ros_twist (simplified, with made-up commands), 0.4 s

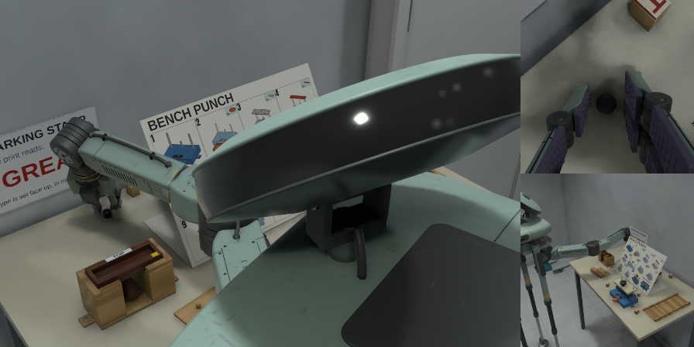R 911 -331 826, 24 -35 -91, -83 -56 0, 30. Base. Camera -39 367 1657, 51 -66 -55, -80 -60 -1

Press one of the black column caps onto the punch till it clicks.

twist: {linear: {x: 0.000, y: 0.000, z: 0.000}, angular: {x: 0.00, y: 0.00, z: 0.00}}
gripper: {position: 0.009}
cmd_vel: {linear: {x: 0.000, y: 0.000}, angular: {z: 0.000}}
